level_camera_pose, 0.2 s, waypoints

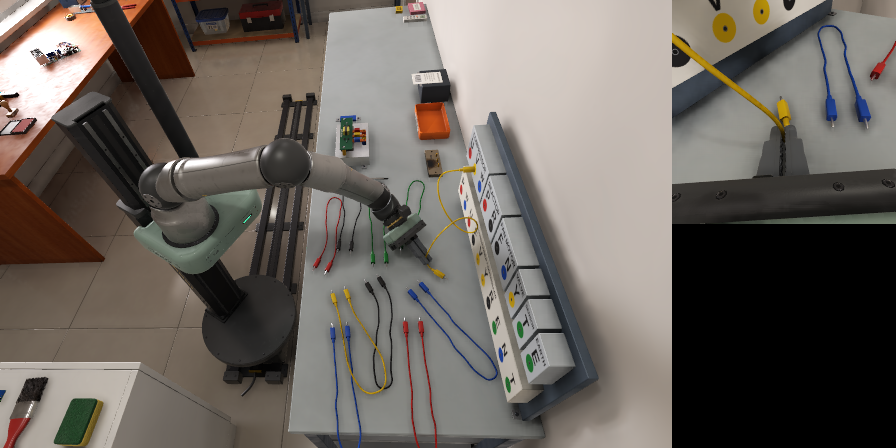R 161 885 549, 56 50 -66, -76 0 -64, 3. Base. Camera 1710, -8 79 61, 99 10 0
R540721387556550434424500436003 B500500500

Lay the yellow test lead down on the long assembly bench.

R540721387556550434424500435028
